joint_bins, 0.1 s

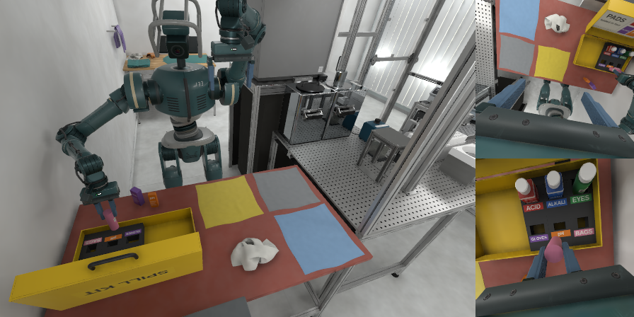R joints 34 60 -34 104 62 -87 24, 468 -361 161, 21 2 -98, 7 -100 0, 29. L joints 152 10 -132 61 -27 104 -145, 445 111 606, 0 0 -100, 0 -100 0, 110. Torso joints 480. Base. Camera 1117 -89 843, -75 26 -60, 30 95 4

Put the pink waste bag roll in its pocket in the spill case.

130 128 129 118 130 129 122 44 128 128 128 128 128 128 128 255 128 128 128 128
